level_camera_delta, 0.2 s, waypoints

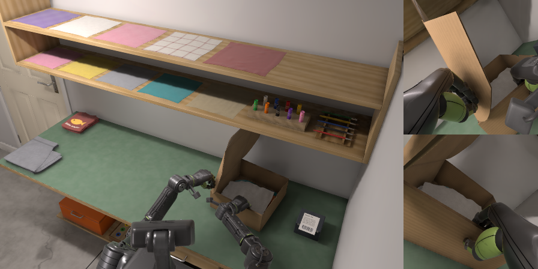R 189 1293 1179, 20 93 31, 59 -37 72, 6, tips 15 38 122, 20 58 124, 4 60 124, -12 61 122, -27 68 109. L 53 1172 1217, 40 86 31, -67 51 -55, 0, tips 13 -40 124, 21 -48 124, 4 -51 125, -13 -51 122, -28 -53 110. Base. Camera 1384, 0 58 82, 100 0 0

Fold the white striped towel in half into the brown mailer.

R499500500500501500494t503521491i500489496m500494498r501495498l500498500 L527500506499486500500t501496499i500499500m500500500r500500500l500499500 B500499500
